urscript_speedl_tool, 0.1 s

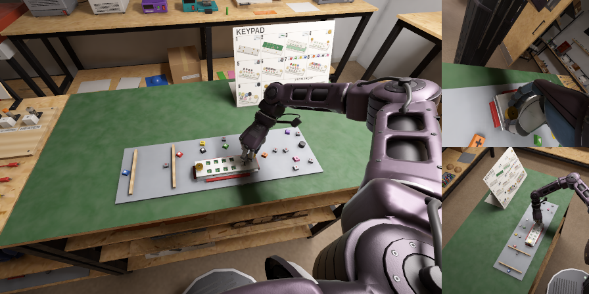R 100 511 370, -1 100 1, -68 0 -73, 23, tips 12 18 104, 21 50 104, 5 58 105, -9 35 48, -18 35 43. Base. Head -24 52. Camera 560, 0 78 62, 100 0 0

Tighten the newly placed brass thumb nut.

speedl(in_tool([-0.015, -0.009, 0.009, 0.01, 0.01, -0.05]), a=5)
rq_move(170)
set_thumb([0.000, 0.000, 0.000])
set_index([0.003, 0.023, 0.004])
set_middle([0.000, 0.000, 0.000])
set_ring([0.000, 0.000, 0.000])
set_little([0.000, 0.000, 0.000])
set_base([0.000, 0.000, 0.00])
set_head([0.00, 0.00])
